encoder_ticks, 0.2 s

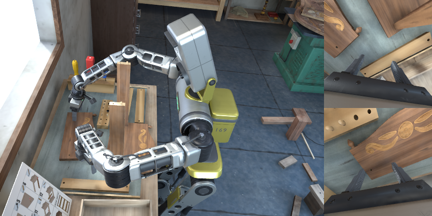R joints 90 28 -119 59 -77 59 36, 590 -245 70, 12 0 -99, 13 99 2, 76. L joints 88 26 -105 87 -91 74 105, 474 102 96, -1 0 -100, -69 73 1, 76. Torso joints 430. Base. Camera 282 883 1166, -9 -74 -67, -99 2 11
3070,2370,692,2714,1168,2719,2457,76,3045,2341,850,3035,1013,2889,3238,76,430,0,0,2048

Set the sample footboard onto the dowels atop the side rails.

3082,2381,680,2685,1200,2752,2679,76,3029,2232,856,2862,1042,2894,3457,76,429,0,0,2048
